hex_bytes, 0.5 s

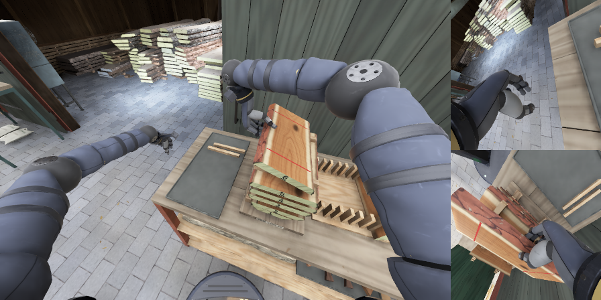R 157 324 422, 89 36 -28, -35 93 6, 17, tips 13 29 124, 21 62 125, 6 61 126, -13 60 123, -26 60 109. L -314 591 593, 0 100 0, 8 0 -100, 28, tips 15 -25 125, 24 -68 125, 6 -68 125, -10 -40 66, -21 -39 60. Base. Head 0 45. Camera 1498, 0 71 71, 100 0 0

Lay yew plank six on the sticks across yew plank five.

7F095C7F88AC81184AF977FC7F48108008008008008008008087F1801800800800800800800800800800B46800800800800800800800800800800800800800800800800800800800800
